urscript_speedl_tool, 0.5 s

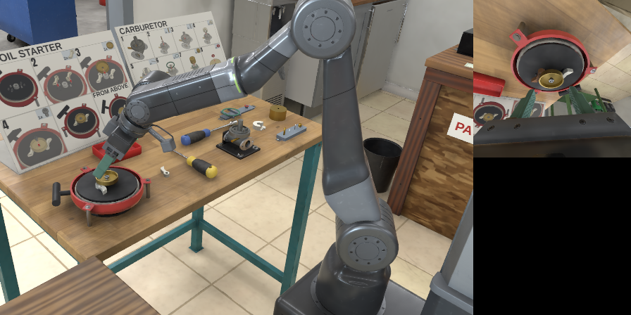R -251 564 899, -52 85 9, -17 0 -99, 64. Base. Camera 669, 4 50 86, 100 -8 0

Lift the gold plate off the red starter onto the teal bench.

speedl(in_tool([0.023, 0.000, 0.035, 0.00, 0.00, 0.00]), a=5)
rq_move(121)
set_base([0.000, 0.000, 0.000])
